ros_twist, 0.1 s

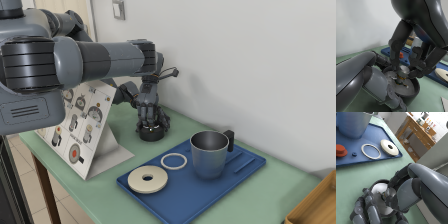R 418 141 66, 1 0 -100, -61 -79 0, 20, tips 17 31 122, 25 67 124, 6 67 124, -13 40 62. L 424 154 24, -27 -79 -55, -92 38 -10, 93, tips 16 10 123, 29 -103 125, 6 -96 126, -14 -43 56. Base. Camera 140 -845 618, 29 84 -45, 94 -35 -4

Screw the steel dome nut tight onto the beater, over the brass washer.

right_twist: {linear: {x: -0.002, y: -0.007, z: -0.004}, angular: {x: -0.01, y: -0.02, z: -2.09}}
right_gripper: {position: 0.004}
right_thumb: {thumb_x: 0.006, thumb_y: 0.018, thumb_z: -0.002}
right_index: {index_x: 0.000, index_y: 0.000, index_z: 0.000}
right_middle: {middle_x: 0.000, middle_y: 0.000, middle_z: 0.000}
right_ring: {ring_x: 0.000, ring_y: 0.000, ring_z: -0.018}
left_twist: {linear: {x: 0.000, y: 0.000, z: 0.000}, angular: {x: 0.00, y: 0.00, z: 0.00}}
left_gripper: {position: 0.078}
left_thumb: {thumb_x: 0.000, thumb_y: 0.000, thumb_z: 0.000}
left_index: {index_x: 0.000, index_y: 0.000, index_z: 0.000}
left_middle: {middle_x: 0.000, middle_y: 0.009, middle_z: 0.001}
left_ring: {ring_x: 0.000, ring_y: 0.000, ring_z: 0.000}
cmd_vel: {linear: {x: 0.000, y: 0.000}, angular: {z: 0.00}}
